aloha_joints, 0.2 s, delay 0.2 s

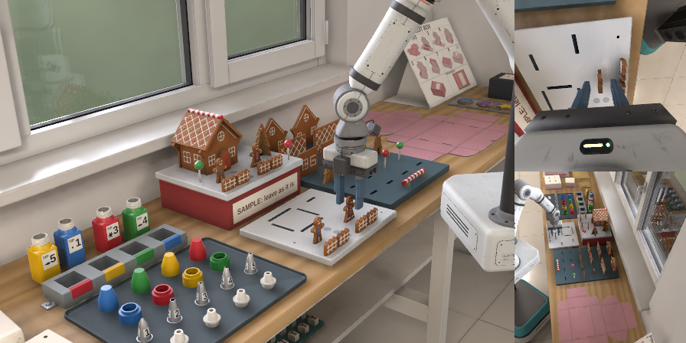R joints -84 27 122 0 31 127, 105 435 65, 0 0 -100, -68 -73 0, 38. Torso joints 459. Base. Camera -1150 702 639, 93 -5 -36, -7 -100 -4
[-1.468, 0.474, 2.132, 0.001, 0.538, 2.215, 0.34, 0.459, 0.000, 0.000, 0.000]

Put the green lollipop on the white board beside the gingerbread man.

[-1.435, 0.409, 2.140, 0.002, 0.595, 2.181, 0.34, 0.459, 0.000, 0.000, 0.000]
